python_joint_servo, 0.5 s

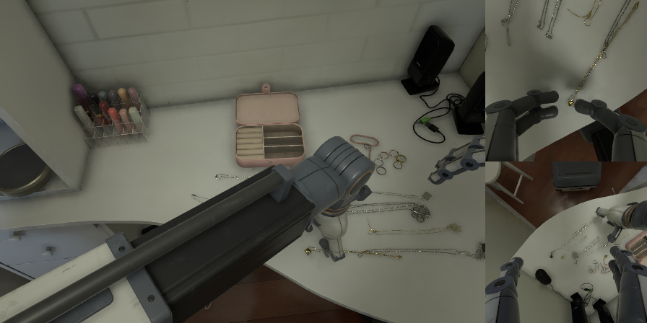R joints -4 102 202 0 -102 -86, 658 -131 303, 0 0 -100, 0 100 0, 126, tips 0 -75 146, 12 74 147, -12 74 147. L joints -13 76 161 0 -76 73, 602 47 35, 0 0 -100, -49 -87 0, 20, tips 0 20 129, 12 -18 130, -12 -18 130. Torso joints 658. Camera 344 -22 653, 41 40 -82, 63 -77 -6
right.servo_j([-0.065, 1.782, 0.202, 0.000, -1.783, -1.506])
right.gripper.move(0.126)
right.move_thumb(0.000, -0.075, 0.146)
right.move_index(0.012, 0.074, 0.147)
right.move_middle(-0.012, 0.074, 0.147)
left.servo_j([-0.220, 1.332, 0.161, -0.003, -1.328, 1.282])
left.gripper.move(0.020)
left.move_thumb(0.000, 0.020, 0.129)
left.move_index(0.012, -0.018, 0.130)
left.move_middle(-0.012, -0.018, 0.130)
torso.move(0.658)

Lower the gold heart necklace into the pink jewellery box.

right.servo_j([-0.065, 1.783, 0.202, 0.000, -1.784, -1.507])
left.servo_j([-0.217, 1.314, 0.157, 0.005, -1.307, 1.265])
left.gripper.move(0.021)
left.move_thumb(0.000, 0.020, 0.130)
left.move_index(0.012, -0.019, 0.131)
left.move_middle(-0.012, -0.019, 0.131)
